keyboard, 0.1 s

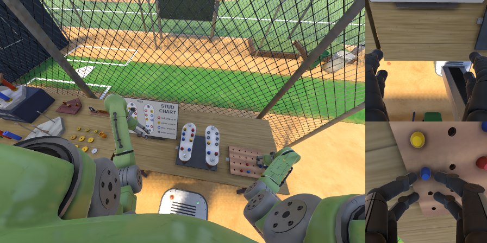R 555 870 239, 4 99 13, -95 0 32, 24, tips 19 -20 147, 18 20 147, -18 20 147, -18 -20 147. L -282 631 349, 0 100 0, 98 0 -18, 126, tips 18 74 147, 18 -74 147, -18 -74 147, -18 74 147. Base. Camera 917, 0 82 57, 100 0 0

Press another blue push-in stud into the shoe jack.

R> x1
